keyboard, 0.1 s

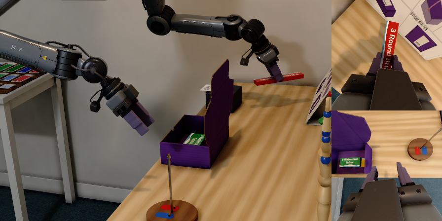R -86 554 1388, 63 77 -13, -21 0 -98, 56. L 390 605 1952, 46 88 13, 23 2 -97, 33. Base. Camera 730, -2 35 94, 100 5 0

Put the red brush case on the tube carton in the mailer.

L> a16 r1 s7 e7 x2
